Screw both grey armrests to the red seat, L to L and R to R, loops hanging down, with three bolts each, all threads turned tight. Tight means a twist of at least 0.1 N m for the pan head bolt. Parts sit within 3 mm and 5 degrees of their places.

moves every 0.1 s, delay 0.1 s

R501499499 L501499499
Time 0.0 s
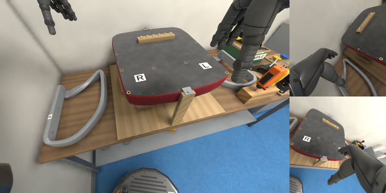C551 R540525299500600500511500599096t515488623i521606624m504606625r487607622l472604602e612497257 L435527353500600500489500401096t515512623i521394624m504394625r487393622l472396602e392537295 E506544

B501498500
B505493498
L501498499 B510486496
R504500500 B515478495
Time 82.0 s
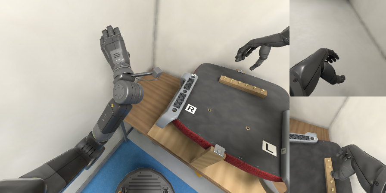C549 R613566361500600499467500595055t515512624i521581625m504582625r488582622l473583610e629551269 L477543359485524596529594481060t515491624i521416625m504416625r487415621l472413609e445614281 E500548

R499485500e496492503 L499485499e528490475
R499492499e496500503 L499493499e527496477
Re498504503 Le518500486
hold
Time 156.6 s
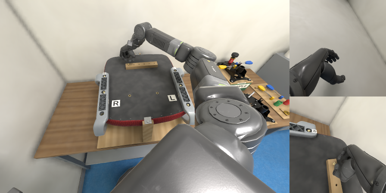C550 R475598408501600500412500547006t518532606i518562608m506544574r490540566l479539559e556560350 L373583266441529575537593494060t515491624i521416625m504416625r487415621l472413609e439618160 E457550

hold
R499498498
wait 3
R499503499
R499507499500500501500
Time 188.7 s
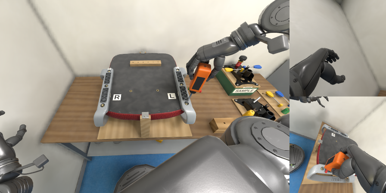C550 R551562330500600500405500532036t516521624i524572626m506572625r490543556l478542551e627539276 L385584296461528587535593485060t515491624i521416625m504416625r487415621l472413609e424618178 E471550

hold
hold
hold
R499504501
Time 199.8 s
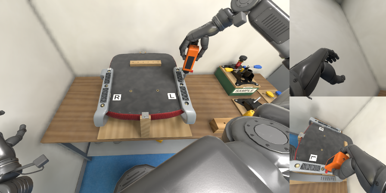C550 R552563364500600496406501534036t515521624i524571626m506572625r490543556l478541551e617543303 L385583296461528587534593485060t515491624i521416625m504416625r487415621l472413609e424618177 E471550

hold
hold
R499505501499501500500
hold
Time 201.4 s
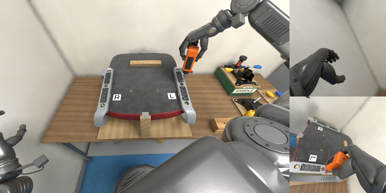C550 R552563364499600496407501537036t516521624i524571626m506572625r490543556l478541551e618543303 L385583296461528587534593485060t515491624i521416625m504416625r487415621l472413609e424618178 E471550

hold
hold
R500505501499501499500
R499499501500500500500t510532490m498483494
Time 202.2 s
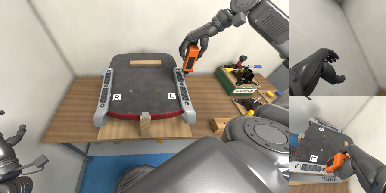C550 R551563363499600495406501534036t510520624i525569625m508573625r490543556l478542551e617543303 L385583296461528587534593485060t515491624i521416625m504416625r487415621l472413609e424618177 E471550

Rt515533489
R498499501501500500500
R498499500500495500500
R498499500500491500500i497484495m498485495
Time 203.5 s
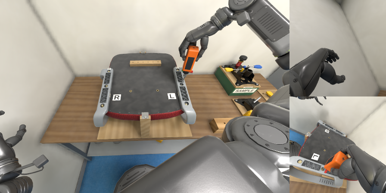C550 R551563363500600496401501517036t520521624i522572625m506571625r490543556l478541551e615544306 L385583296461529587534593485060t515491624i521416625m504416625r487415621l472413609e424618177 E471550

R498488500t500532489
R498481500500499500500
R499476502
R499477514500502500500
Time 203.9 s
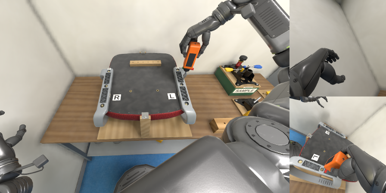C550 R551558363500600496401501514036t519521624i522572625m506571625r490543556l478541551e614545309 L385583296461529587534593485060t515491624i521416625m504416625r487415621l472413609e424618177 E471550

R500482528500505500500t499532489i500482495
R500489541499506500500
R501495548499507499500
R500499550499508499500
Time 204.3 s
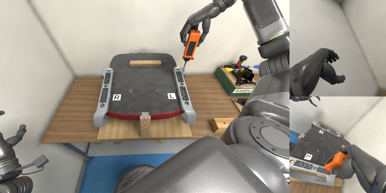C550 R552552376499600495402500521036t517521624i524572625m506571625r490543556l478541551e605546318 L385583296461529587534593485060t515491624i521416625m504416625r487415621l472413609e424618177 E471550

R500500547500508499500
R500505538500506500500
R500510527501504500500
R501511514501502499500
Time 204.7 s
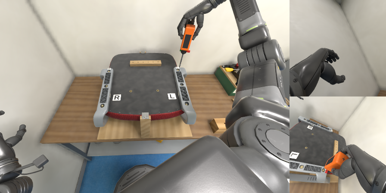C550 R553554394499600493405501530036t516521624i524571625m506572625r490543556l478541551e593545329 L385584295461529587535593485060t515491624i521416625m504416625r487415621l472413609e424618176 E471550

R500509504
hold
R499500498
hold
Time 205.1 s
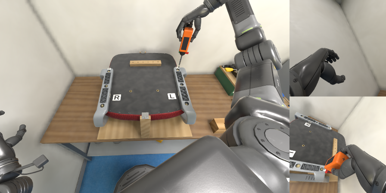C550 R553557397499600494405501532036t516521624i524571625m506572625r490543556l478541551e591546330 L385584295461529587534593485060t515491624i521416625m504416625r487415621l472413609e424618177 E471550

R499498499
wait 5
R499497498
hold
hold
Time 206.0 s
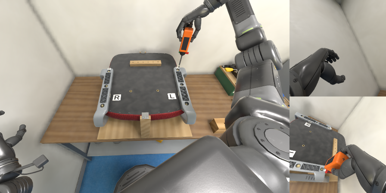C550 R553557396499600494405501532036t516521624i524571625m506572625r490543556l478541551e591546330 L385584295461529587534593485060t515491624i521416625m504416625r487415621l472413609e424618177 E471550

hold
R499501500e503497498
R498504500t501532490i498483495m500485495e504498497
R498505500e502502498
R499506499
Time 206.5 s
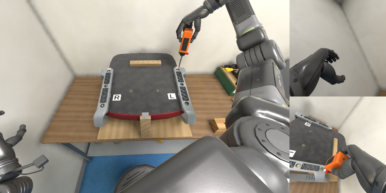C550 R553558396499600494405501532036t516521624i524571625m506572625r490543556l478541551e592545329 L385584295461529587534593485060t515491624i521416625m504416625r487415621l472413609e424618177 E471550

R499506499
R499504499
R499501499
hold
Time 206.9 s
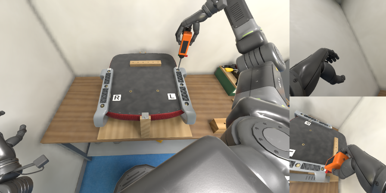C550 R553562396499600494405501532036t515521624i524571625m507572625r490543556l478541551e593547329 L385584296461529587534593485060t515491624i521416625m504416625r487415621l472413609e425618177 E471550

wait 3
Rt504532490
hold
hold
R499498500
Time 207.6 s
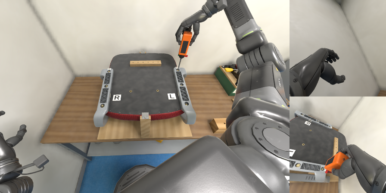C550 R553562397499600494405501532036t515520624i524571625m507572625r490543556l478541551e593547329 L385584296461529587534593485060t515491624i521416625m504416625r487415621l472413609e425618177 E471550

R499496500
hold
R498496501
R498499500
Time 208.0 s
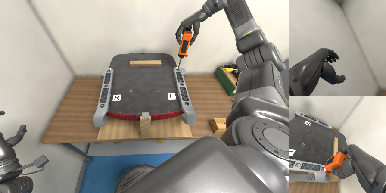C550 R553561397499600494405501532036t515520624i524571625m507572625r490543556l478541551e593547329 L385584296461529587534593485060t515491624i521416625m504416625r487415621l472413609e425618177 E471550

R499501499
hold
hold
hold
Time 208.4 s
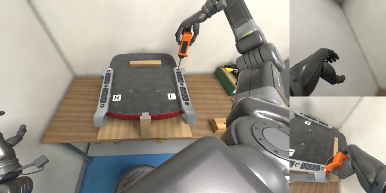C550 R553562397499600494405501532036t515520624i524571625m507572625r490543556l478541551e593547329 L385584296461529587534593485060t515491624i521416625m504416625r487415621l472413609e425618177 E471550

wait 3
Rt504533490i498484496m498484495
hold
hold
R499500500
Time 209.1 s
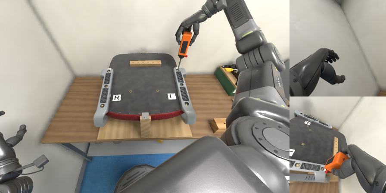C550 R553562397499600494405501532036t516521624i524571625m506572626r490543556l478541551e593547329 L385584296461529587534593485060t515491624i521416625m504416625r487415621l472413609e425618177 E471550

R499502500
R499504499
R499506499500501500500
hold
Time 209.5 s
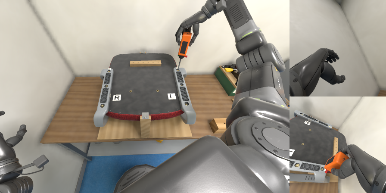C550 R553563397499600495405501532036t516521624i523572625m505572626r490543556l478541551e593548329 L385584296461529587535593485060t515491624i521416625m504416625r487415621l472413609e425618177 E471550

hold
hold
hold
R499506501
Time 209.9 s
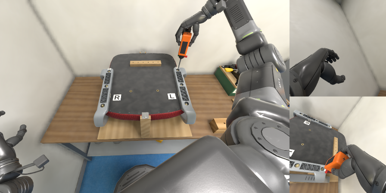C550 R553563397499600495405500532036t516521624i523572625m505572626r490543556l478541551e594548329 L385584296461528587535593485060t515491624i521416625m504416625r487415621l472413609e425618177 E471550

R499506500499501499500
hold
hold
hold
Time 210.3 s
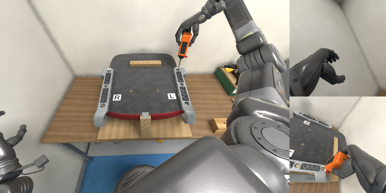C550 R553563397499600495406501533036t516521624i523572625m505572626r490543556l478541551e594548329 L385584296461528587535593485060t515491624i521416625m504416625r487415621l472413609e425618177 E471550

R499506501499501500500t502532489m500485494
hold
hold
hold
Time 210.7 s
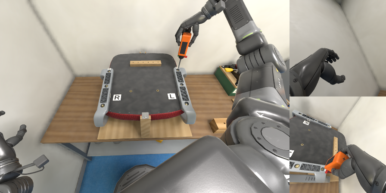C550 R553563397499600494406501534036t516521624i524571625m506572625r490543556l478541551e594548329 L385584296461528587534593485060t515491624i521416625m504416625r487415621l472413609e425618177 E471550

R500505501500501499500
hold
R499506500
hold
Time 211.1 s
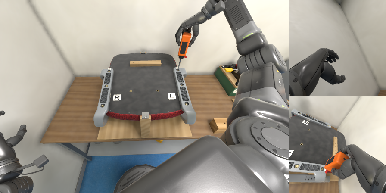C550 R553563397499600495406501535036t516521624i524571625m506572625r490543556l478541551e594548328 L385584296461528587534593485060t515491624i521416625m504416625r487415621l472413609e425618177 E471550

R500505500499501500500
hold
R500506501
hold
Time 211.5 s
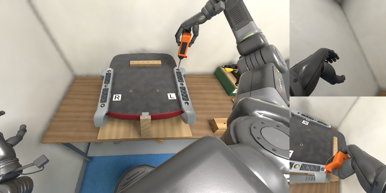C550 R553563397498600495406500535036t516521624i524572625m506572625r490543556l478541551e595548328 L385584296461528587534593485060t515491624i521416625m504416625r487415621l472413609e425618177 E471550

hold
hold
R500505501500501499500
hold
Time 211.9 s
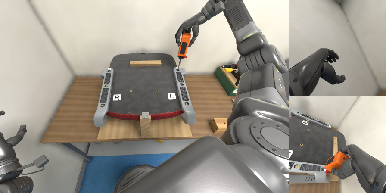C550 R553564397498600495406500535036t516521624i524572625m506572625r490543556l478541551e595548328 L385584296461528587534593485060t515491624i521416625m504416625r487415621l472413609e425618177 E471550

R500506500
R499506500499501500500t501532490
hold
hold
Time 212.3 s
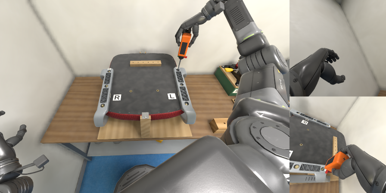C550 R553564397498600495407500537036t513521624i524571625m506572625r490543556l478541551e595549328 L385584296461528587534593485060t515491624i521416625m504416625r487415621l472413609e425618177 E471550

hold
Rt508532491m499483495
R499499501500500500500
Rt511533490i498487496
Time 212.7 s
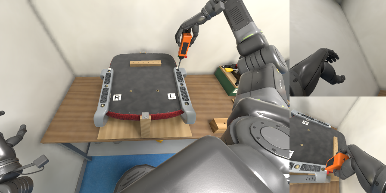C550 R553564397498600494406501535036t509520624i524569625m508573625r490544556l478541551e595549328 L385584296461528587534593485060t515491624i521416625m504416625r487415621l472413609e425618177 E471550

hold
Rt515534490m497483494
hold
R499500502502501500500t516534490
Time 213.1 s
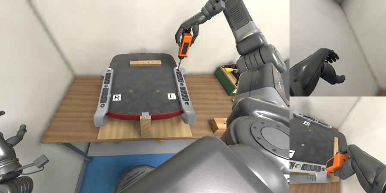C550 R553564396498600493406501534036t508520624i525568625m508573625r490544556l478542551e594548328 L385584296461529587534593485060t515491624i521416625m504416625r487415621l472413609e425618177 E471550

R499499502502495500500t517534489
R499499502501489500500
R498499501501485500500
R498499501501485500500
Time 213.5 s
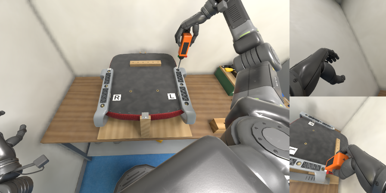C550 R553564397499600494402500522036t513520624i525570625m507573625r490543556l478541551e591548330 L385584296461529587534593485060t515491624i521416625m504416625r487415621l472413609e425618177 E471550

R498499500500492500500t512534489i497485496
hold
hold
R499499499500500500500
R499499499500494500500
